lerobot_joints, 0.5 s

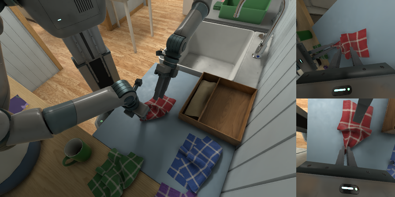R joints 66 17 -102 103 -113 66 -23, 453 38 32, -9 19 -98, 92 38 -1, 9. L joints 40 59 -79 126 53 -45 79, 426 158 70, 17 -54 -82, -16 81 -56, 36. Torso joints 881. Base. Camera 802 -78 669, -54 25 -81, 55 83 -11
{"right_j1.pos": 65.6, "right_j2.pos": 17.4, "right_j3.pos": -102.4, "right_j4.pos": 102.8, "right_j5.pos": -112.9, "right_j6.pos": 66.1, "right_j7.pos": -23.1, "right_grip.pos": 7, "left_j1.pos": 40.0, "left_j2.pos": 59.0, "left_j3.pos": -78.9, "left_j4.pos": 126.0, "left_j5.pos": 53.4, "left_j6.pos": -44.8, "left_j7.pos": 79.0, "left_grip.pos": 28, "t1.pos": 880.6, "forward.pos": 0.0, "left.pos": 0.0, "turn_left.pos": 0.0}

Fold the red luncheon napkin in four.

{"right_j1.pos": 65.6, "right_j2.pos": 17.5, "right_j3.pos": -102.4, "right_j4.pos": 102.8, "right_j5.pos": -112.9, "right_j6.pos": 66.1, "right_j7.pos": -23.0, "right_grip.pos": 5, "left_j1.pos": 48.3, "left_j2.pos": 59.1, "left_j3.pos": -83.9, "left_j4.pos": 126.9, "left_j5.pos": 61.6, "left_j6.pos": -53.4, "left_j7.pos": 58.3, "left_grip.pos": 28, "t1.pos": 880.7, "forward.pos": 0.0, "left.pos": 0.0, "turn_left.pos": 0.0}
